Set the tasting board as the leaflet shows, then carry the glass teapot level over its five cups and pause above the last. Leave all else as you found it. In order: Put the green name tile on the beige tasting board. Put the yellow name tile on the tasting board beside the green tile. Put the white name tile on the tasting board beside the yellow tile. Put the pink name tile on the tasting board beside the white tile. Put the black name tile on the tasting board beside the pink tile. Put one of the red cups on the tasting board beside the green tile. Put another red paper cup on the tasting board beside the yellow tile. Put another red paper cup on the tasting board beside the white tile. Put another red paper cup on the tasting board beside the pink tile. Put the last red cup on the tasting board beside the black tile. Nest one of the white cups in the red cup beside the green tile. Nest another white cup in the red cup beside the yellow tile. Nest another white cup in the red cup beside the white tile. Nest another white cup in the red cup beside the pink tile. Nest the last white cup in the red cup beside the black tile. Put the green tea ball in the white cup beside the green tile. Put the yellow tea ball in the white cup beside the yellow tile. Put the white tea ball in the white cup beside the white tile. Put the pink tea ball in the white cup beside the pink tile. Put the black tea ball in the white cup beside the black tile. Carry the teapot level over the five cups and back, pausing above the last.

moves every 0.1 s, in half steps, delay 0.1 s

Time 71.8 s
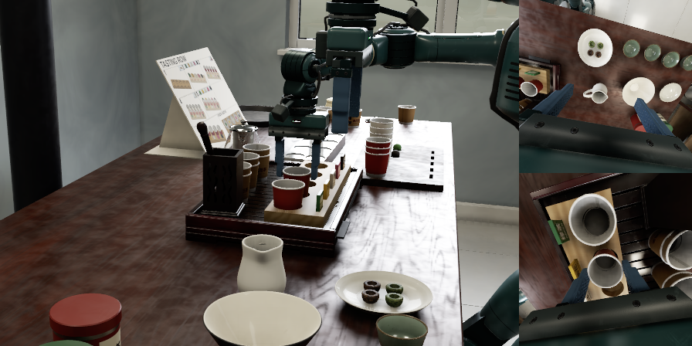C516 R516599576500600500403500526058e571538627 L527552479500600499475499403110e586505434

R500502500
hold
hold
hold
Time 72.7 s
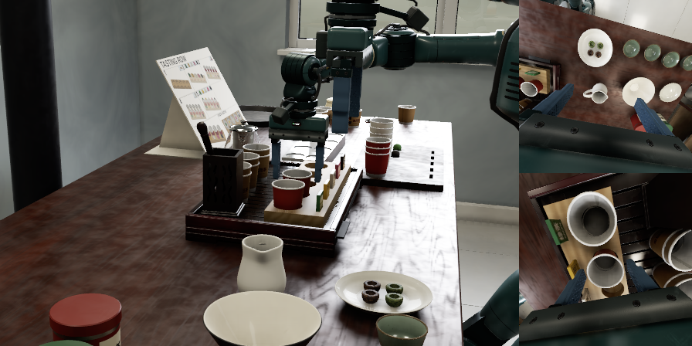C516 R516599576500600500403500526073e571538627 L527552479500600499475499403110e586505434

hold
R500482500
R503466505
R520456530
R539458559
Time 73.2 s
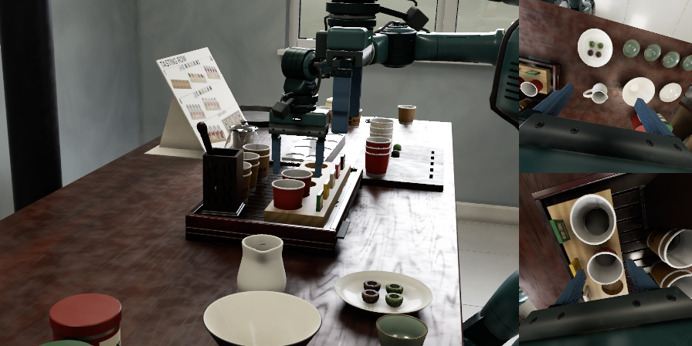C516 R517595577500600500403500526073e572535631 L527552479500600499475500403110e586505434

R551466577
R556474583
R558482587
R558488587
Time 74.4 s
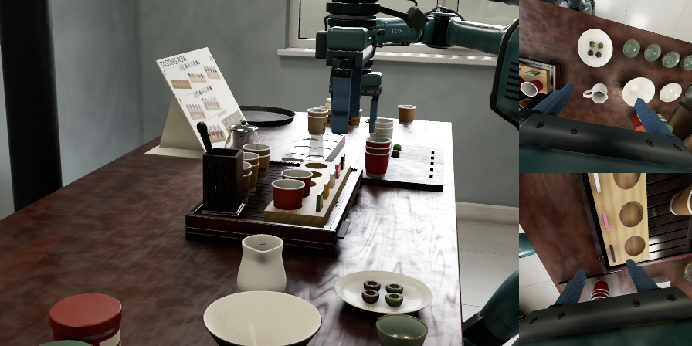C516 R553584631499600500403499526073e614531679 L527552479500600499475500403110e586505434

R558498587
R557508585
R554524578
R546534568
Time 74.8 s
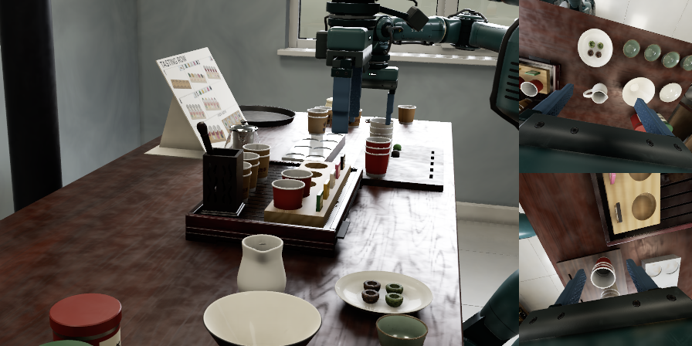C516 R565585649499600500403499526073e634534685 L527552479500600499475500403110e586505434

R528538542
R510534515
R501520502
hold
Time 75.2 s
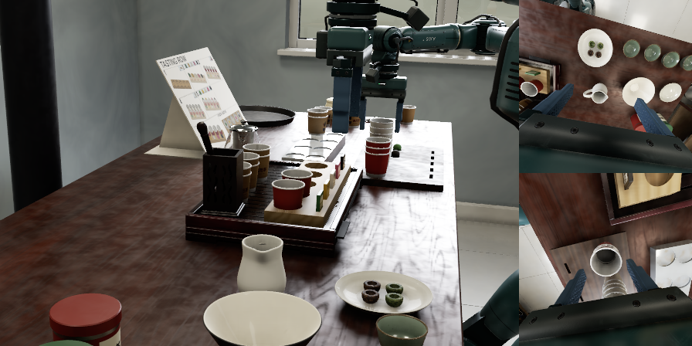C516 R570592656500600500403500526073e639536686 L527552479500600499475500403110e586505434

R499500498
hold
hold
hold
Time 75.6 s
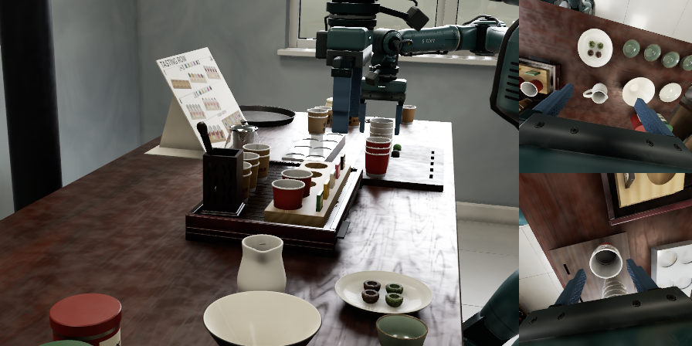C516 R570592656500600500403500526073e639536686 L527552479500600499475499403110e586505434

R500514500
R500528500500500500497
R498534501
R498530501e496500502
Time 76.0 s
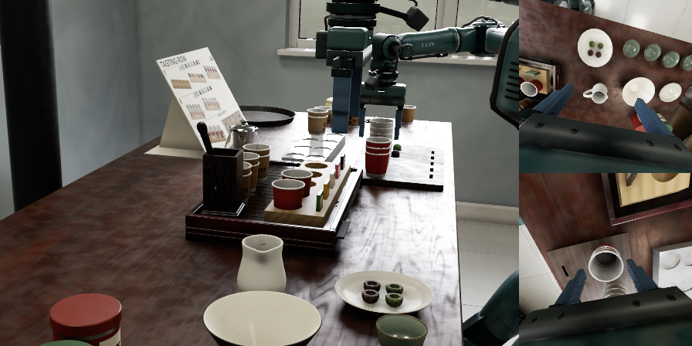C516 R570597656500600500403500526073e639537686 L527552479500600499475499403110e586505434

R500518500
R500506500
R502502499500500500497
hold
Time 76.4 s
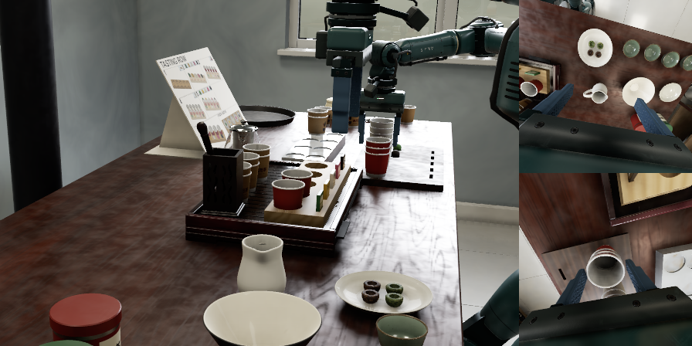C516 R570599656500600500403500526067e639536686 L527552479500600499475499403110e586505434

R500500500500500500497
hold
R500500500500500500497
hold
hold
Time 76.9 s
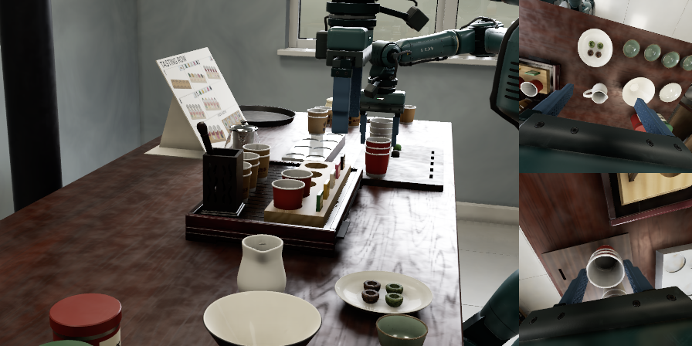C516 R570599656500600500403500526063e639536686 L527552479500600499475499403110e586505434

hold
R500500500500500500497
R500500500500500500496
R500500500500500500508
hold
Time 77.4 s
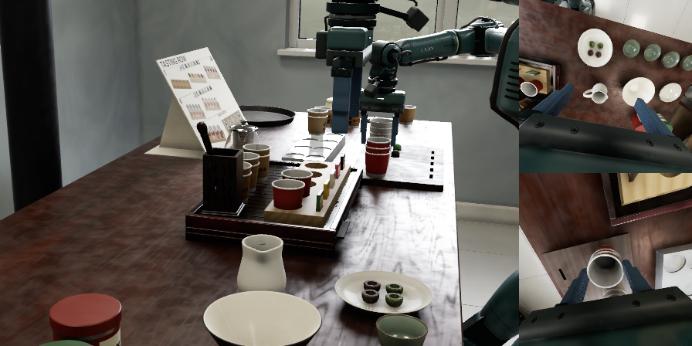C516 R570599656500600500403500526059e639536686 L527552479500600499475499403110e586505434

R500500500500500500508
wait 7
R500500500500500500508
hold
hold
R500486500
R500468500
R498442501
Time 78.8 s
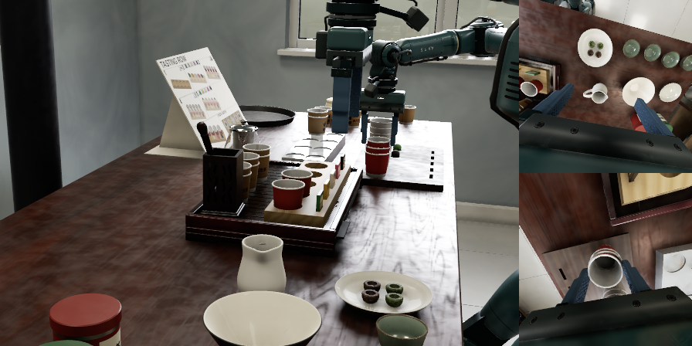C516 R570597656500600500403500526058e639536686 L527552479500600499475499403110e586505434

R497420499
R482422478
R457440448
R438464424e407478481
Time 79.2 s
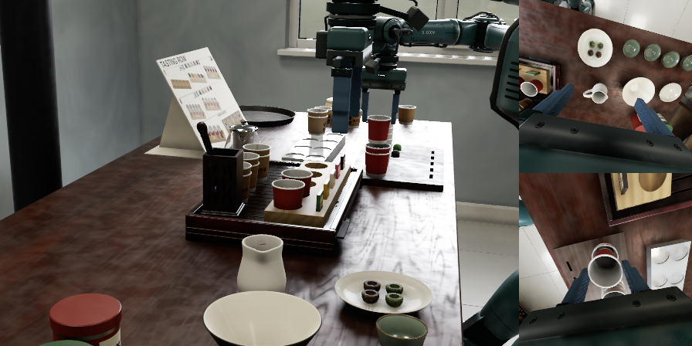C516 R568582653500600500403500526058e633532685 L528552480500600499475499403110e586505434

R432484416e403478473
R433500413
R431506414
R431508414
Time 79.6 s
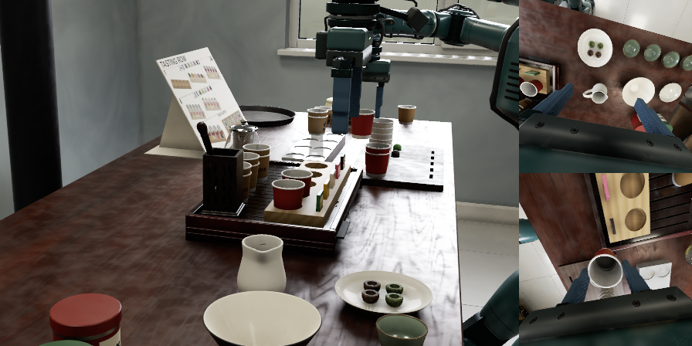C516 R553579635500600500403500526058e611529677 L528552479500600499475499403110e586505434

R431506414
R433506413
R433508413
R431510414
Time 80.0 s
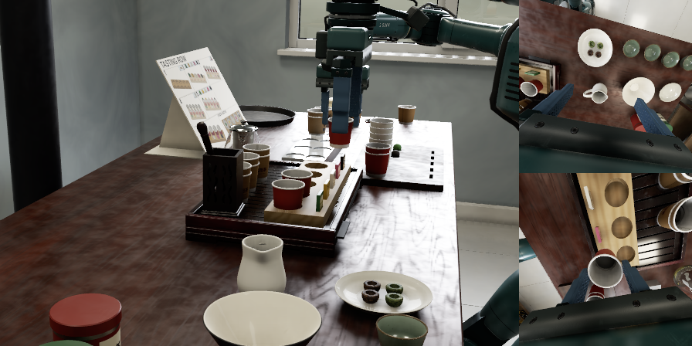C516 R539581617501600500403501526058e592529664 L527552479500600499475499403110e586505434

R431514414
R436526418e438508419
R442540426e449512423
R460544453
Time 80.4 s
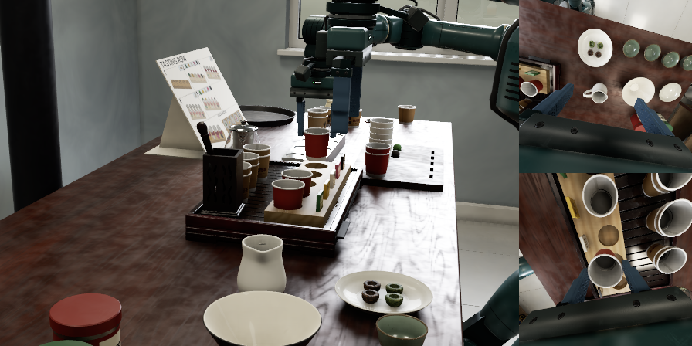C516 R525585599501600500403501526058e579531646 L527552479500600499475499403110e586505434

R484540481
R497526499
hold
hold
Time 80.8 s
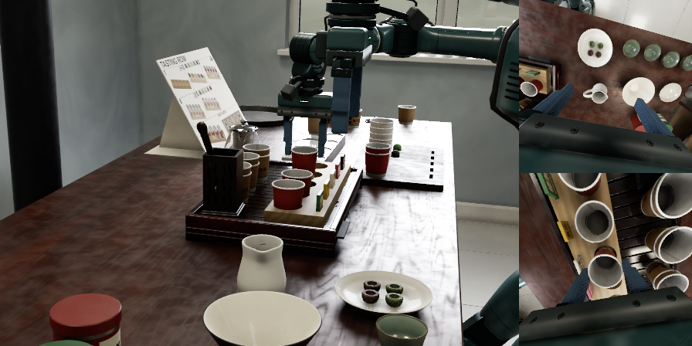C516 R521592594500600500403500526058e577534644 L528552480500600499475499403110e586505434

hold
hold
hold
R500518500
R501532502
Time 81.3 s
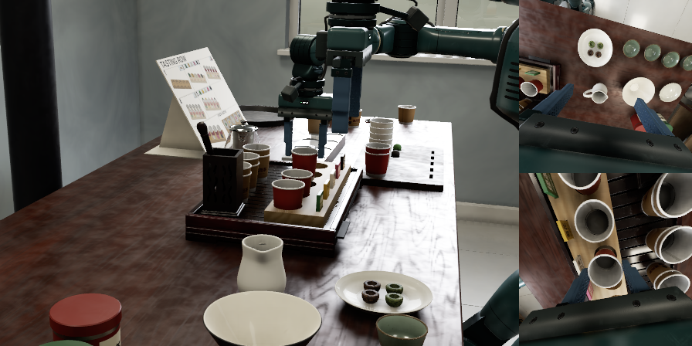C516 R521593594500600500403500526058e577534644 L528552479500600499475499403110e586505434

R501536502
R500526500
R500516500
R500506500
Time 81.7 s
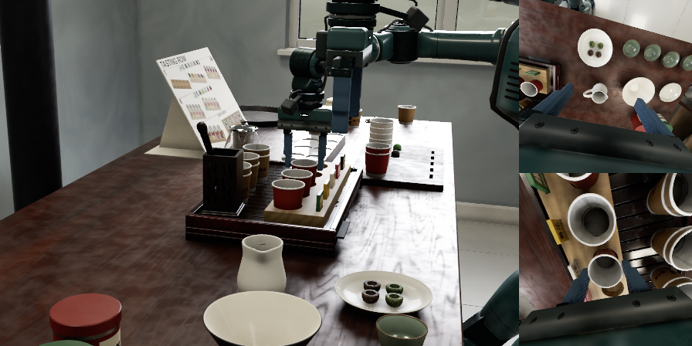C516 R521599594500600500403500526058e577537644 L527552479500600499475499403110e586505434

hold
hold
R500500500500500500515
hold
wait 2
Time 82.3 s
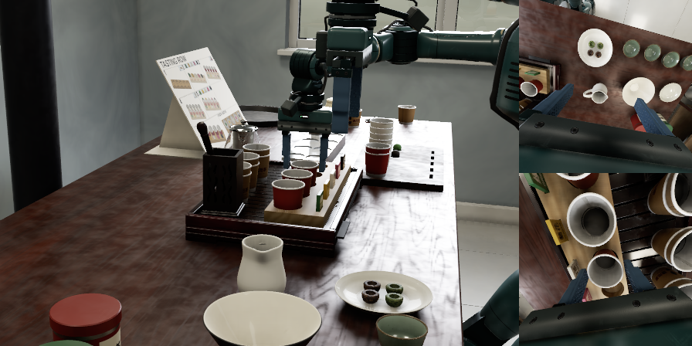C516 R521599594500600500403500526073e577537644 L527552479500600499475499403110e586505434

hold
hold
R500484500
R503468505
R525456530
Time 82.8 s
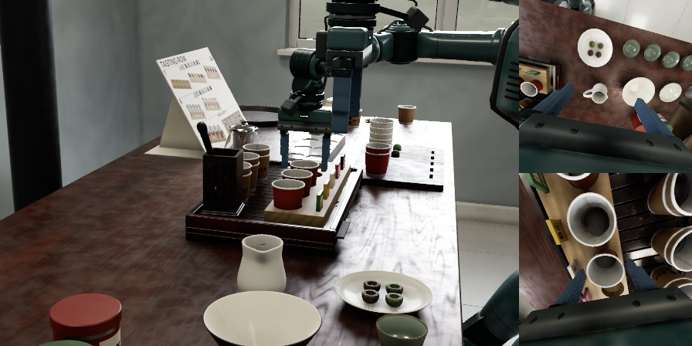C516 R521597595500600500403500526073e577536644 L527552479500600499475499403110e586505434

R548458558
R561464579
R566476585
R569486586
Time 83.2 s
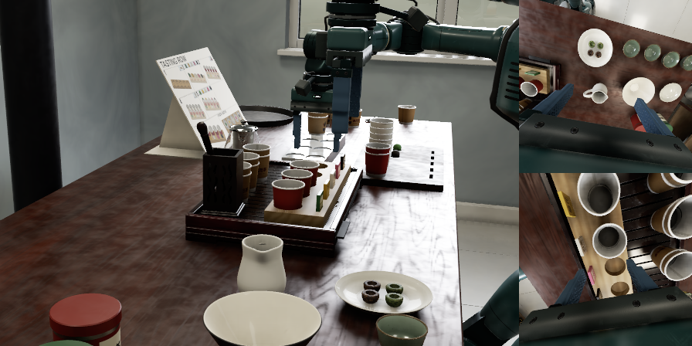C516 R531589607499600500403499526073e589532660 L527552479500600499475500403110e586505434

R569494586
R570496588
R570494588
R570494588
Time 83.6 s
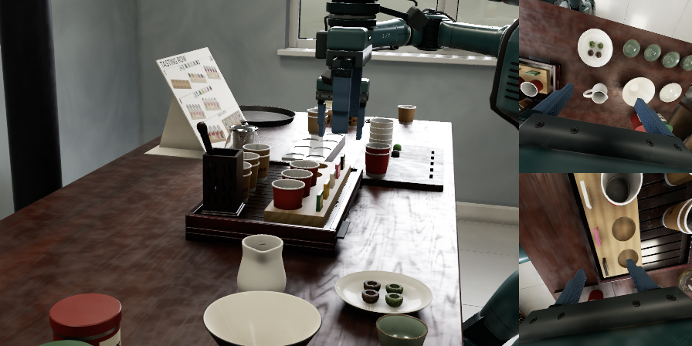C516 R546587626499600500403499526073e607532675 L527552479501600499475500403110e586505434

R569496586
R569502586e599502539
R568508584e596502529
R564522580e592508522
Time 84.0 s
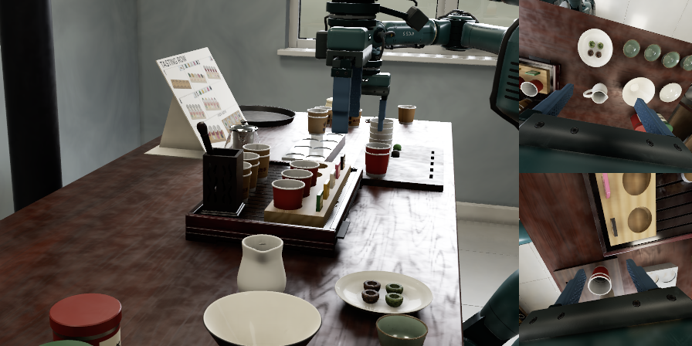C516 R561587644499600500403499526073e628533684 L527552479500600499475500403110e586505434

R556536570
R533540542
R512536514
R500520500
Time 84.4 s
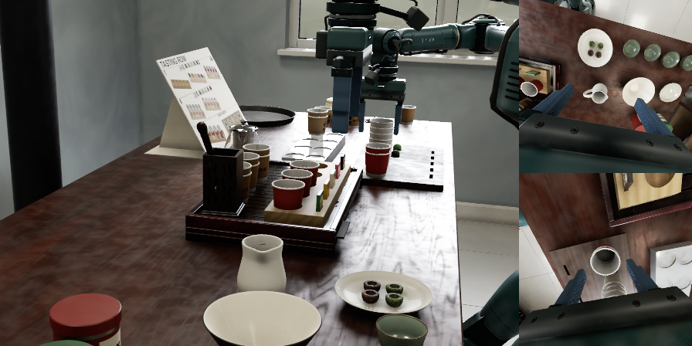C516 R570594656500600500403500526073e639535686 L528552480500600499475499403110e586505434

R500506500
R500500500
hold
hold
R500516500
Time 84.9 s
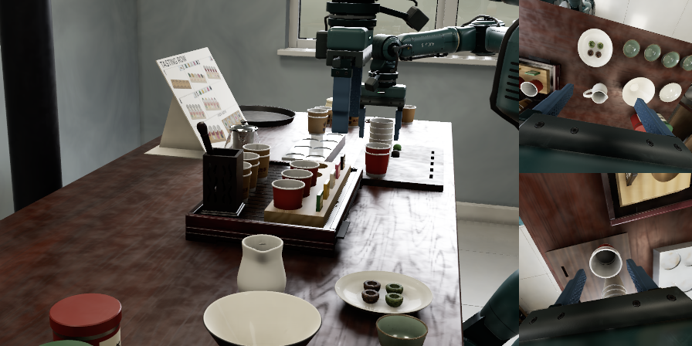C516 R570595656500600500403500526073e639535686 L527552479500600499475499403110e586505434

R500530500500500500497
R500536500
R499530503500498500497
R501518502
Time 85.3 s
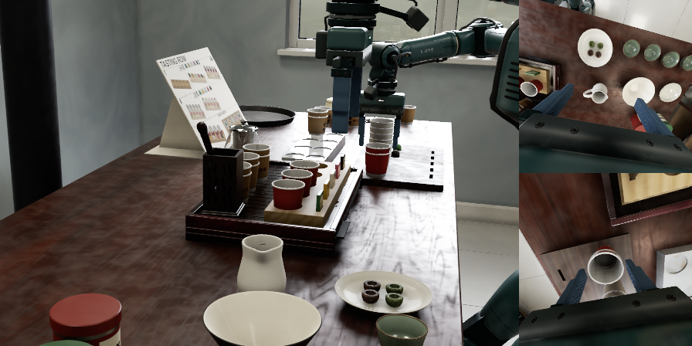C516 R570602656500600500403500525067e638537686 L527552479500600499475499403110e586505434

R500506500500500500497
hold
R500500500500500500497
hold
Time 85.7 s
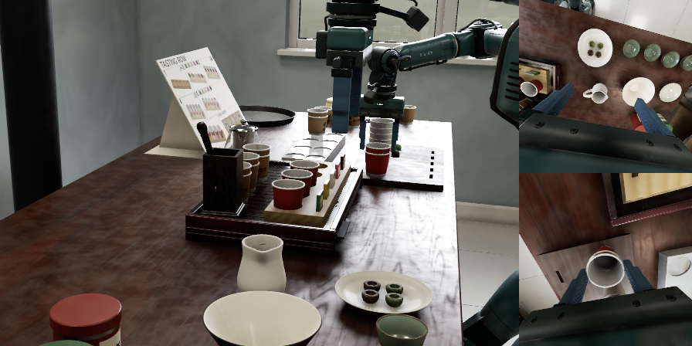C516 R570603656500600500403500525063e638537686 L527552479500600499475499403110e586505434

hold
hold
R500500500500500500497
R500500500500500500496
R500500500500500500508
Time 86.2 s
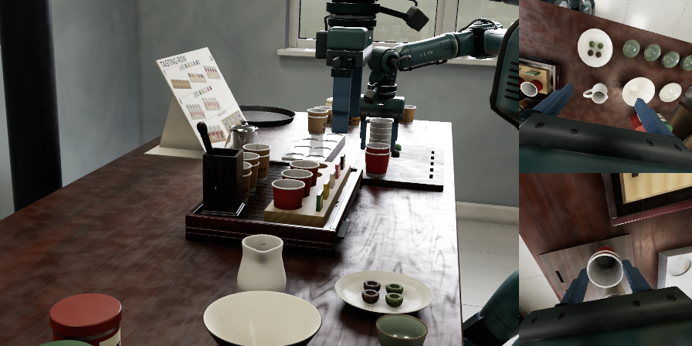C516 R570603656500600500403500525059e638537686 L527552479500600499475499403110e586505434

R500500500500500500508
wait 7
R500500500500500500508
hold
R500488500
R500468500
R500442500
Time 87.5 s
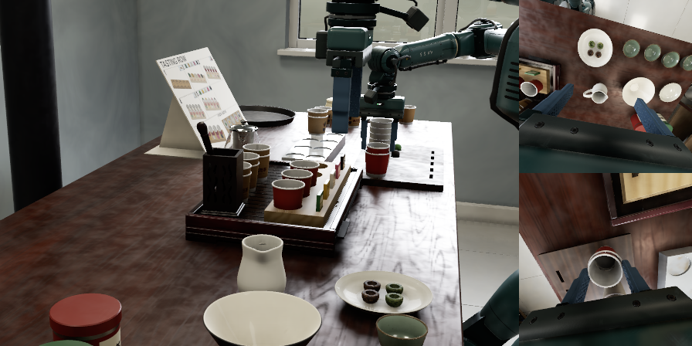C516 R570601656500600500403500525058e639537686 L527552479500600499475499403110e586505434

R498420501
R488412490
R476418476e466474495
R457442457e438474489
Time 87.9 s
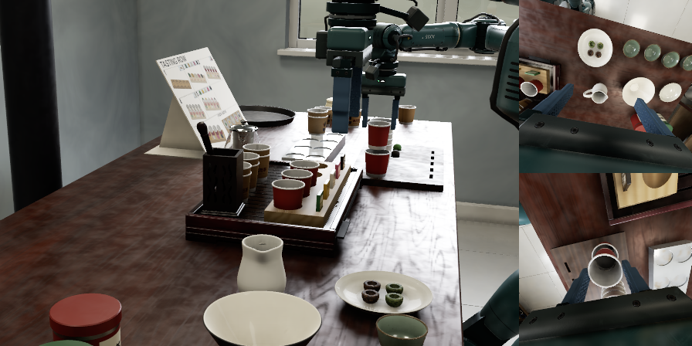C516 R569584655500600500403500525058e636532685 L528552479500600499475499403110e586505434

R441474443e416480480
R429494433
R428500429
R428502429
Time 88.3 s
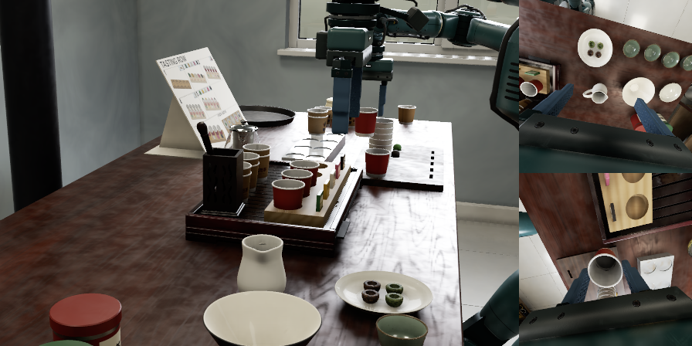C516 R556579643501600500403501525058e617529680 L527552479500600499475499403110e586505434

R430502430
R429502431
R429502431
R430504430
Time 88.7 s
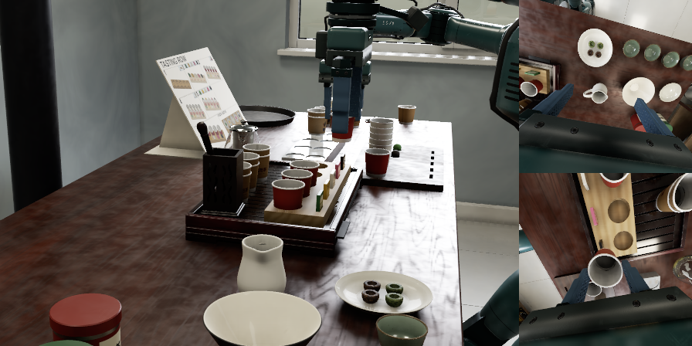C516 R541579628501600500403501525058e599529670 L527552479500600499475499403110e586505434

R431508432
R442530444e445504445
R460556462
R481562481
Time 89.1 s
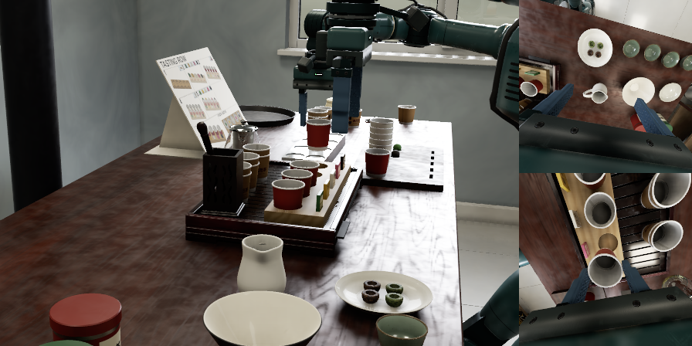C516 R527584614501600500403501525058e587530658 L527552479500600499475499403110e586505434

R495550494
R500528500
hold
hold
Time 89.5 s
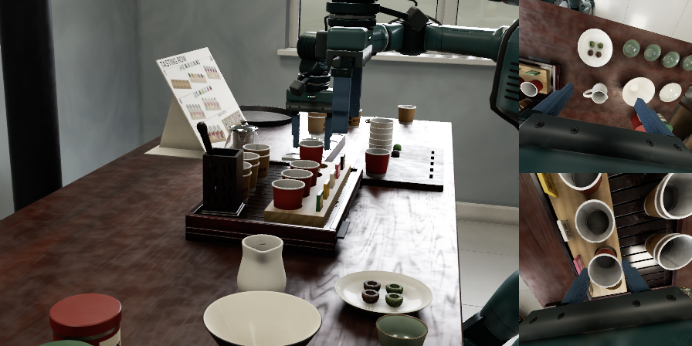C516 R526592613500600500403500525058e586534657 L527552479500600499475499403110e586505434

hold
hold
R500516500
R501530502
R501534502
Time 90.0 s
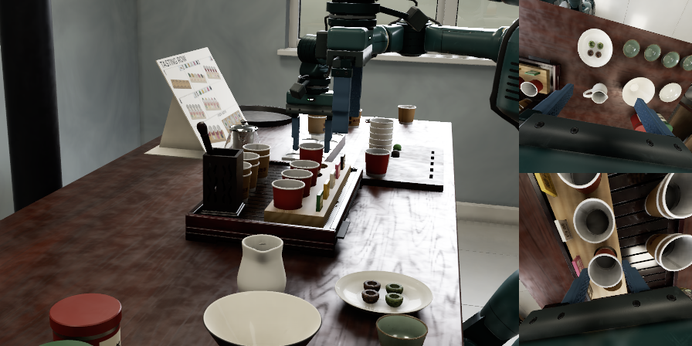C516 R526596613500600500403500525058e586535657 L527552479500600499475499403110e586505434

R500526500
R500516500
hold
hold
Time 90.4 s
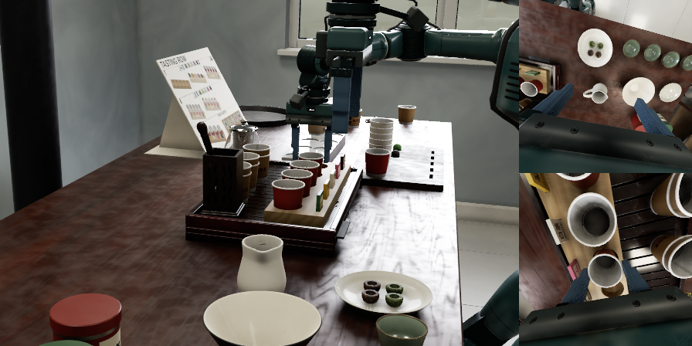C516 R526599613500600500403500525058e586537657 L528552479500600499475500403110e586505434

R500502500500500500515
hold
hold
hold
hold
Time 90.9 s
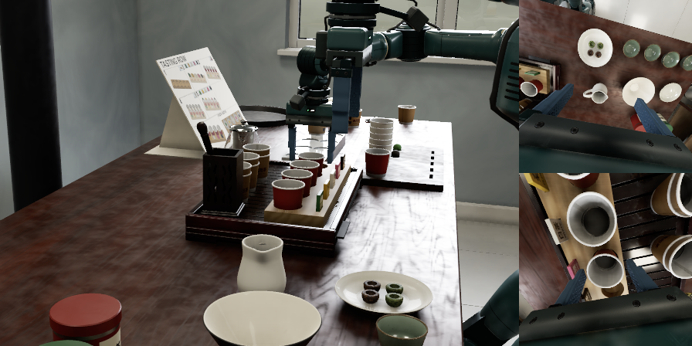C516 R526599613500600500403500525073e586537657 L527552479500600499475499403110e586505434

hold
R500482500
R505466504
R526458525
R550460549
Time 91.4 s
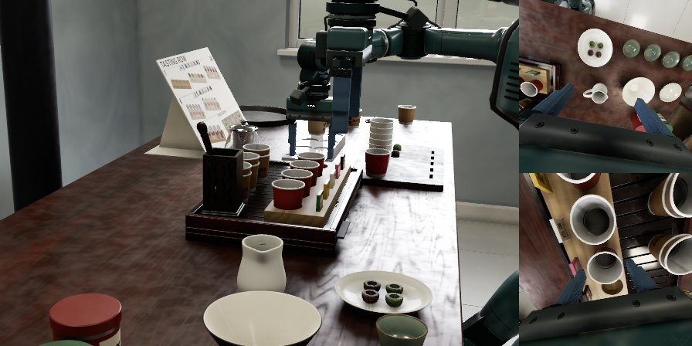C516 R527595614500600500403500525073e588534660 L527552479500600499475500403110e586505434

R565468565
R570480570
R572492571
R573500572
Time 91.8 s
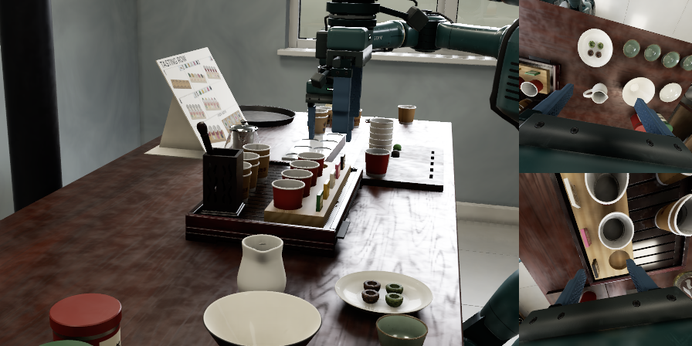C516 R541589628499600500403500525073e604532673 L527552479500600499475500403110e586505434

R575502572
R575502572
R572508571
R571516569
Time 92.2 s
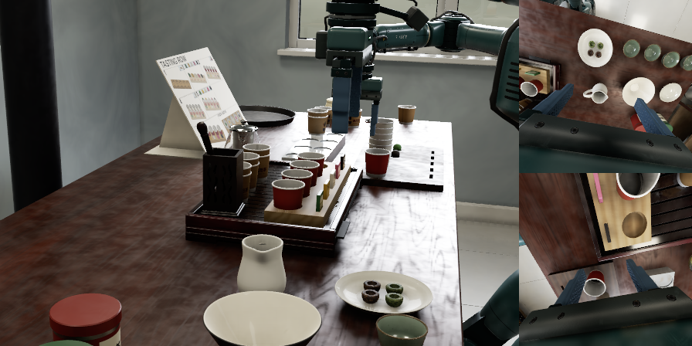C516 R556589643499600500403499525073e623534683 L527552479500600499475500403110e586505434

R567528565
R559536557
R536540535
R511534512e513502503
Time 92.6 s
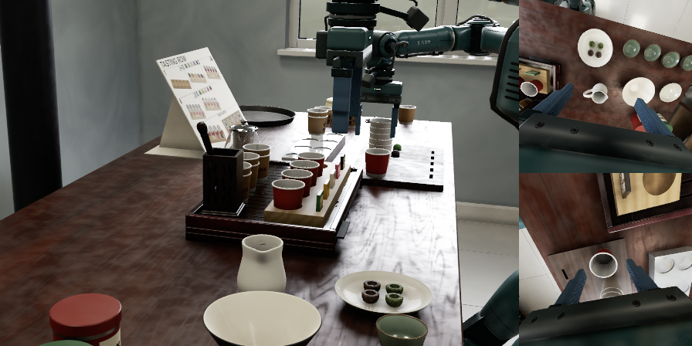C516 R570596656500600500403500525073e639536686 L528552479500600499475500403110e586505434

R500520500e498498501
Re498498501
hold
hold
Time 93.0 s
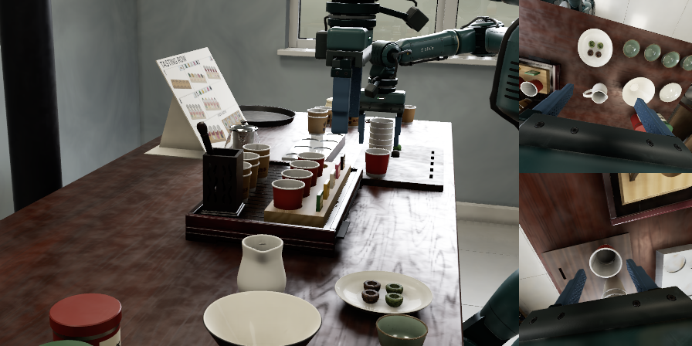C516 R570599657500600500403500525073e639536686 L528552479501600499475500403110e586505434

hold
R499516498
R499530498500500500497
R500536500
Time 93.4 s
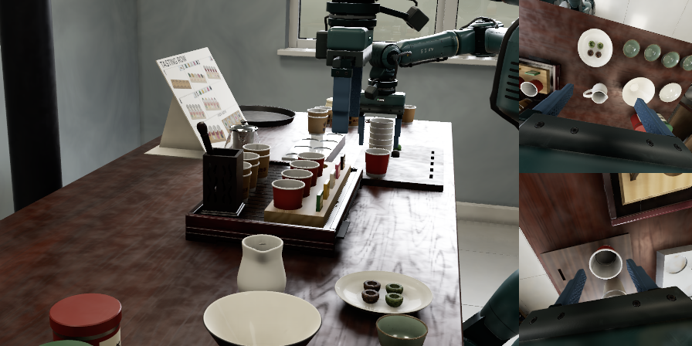C516 R570602656500600500403500525070e638537686 L527552479500600499475499403110e586505434

R498532501500500500497
R500520500
R500506500500500500497
hold
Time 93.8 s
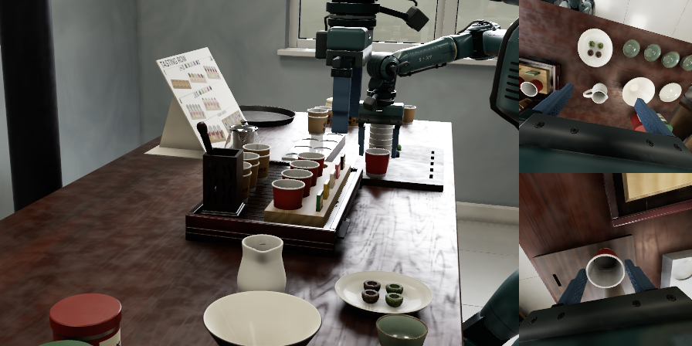C516 R570607656500600500403500525064e638538686 L527552479500600499475499403110e586505434

R500500500500500500497
R500500500
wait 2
R500500500500500500497
R500500500500500500496
